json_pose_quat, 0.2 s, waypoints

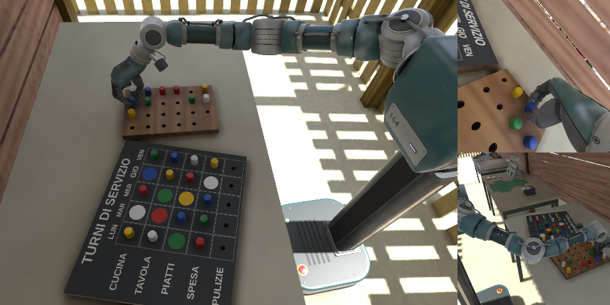R 709 -368 46, 0 -1 -100, 95 30 0, 13, tips 15 32 124, 24 60 125, 7 60 125, -10 41 58, -21 40 52. Base. Camera 574 315 715, -16 -55 -82, -98 18 7
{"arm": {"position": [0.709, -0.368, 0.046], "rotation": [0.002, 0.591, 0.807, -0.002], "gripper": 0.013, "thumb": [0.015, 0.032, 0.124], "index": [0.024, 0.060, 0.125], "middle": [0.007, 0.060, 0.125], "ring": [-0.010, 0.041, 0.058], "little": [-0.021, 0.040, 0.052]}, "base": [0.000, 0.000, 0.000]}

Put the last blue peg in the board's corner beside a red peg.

{"arm": {"position": [0.708, -0.365, 0.088], "rotation": [0.002, 0.591, 0.807, -0.001], "gripper": 0.000, "thumb": [0.016, 0.042, 0.121], "index": [0.022, 0.054, 0.123], "middle": [0.006, 0.055, 0.123], "ring": [-0.010, 0.042, 0.056], "little": [-0.021, 0.041, 0.051]}}
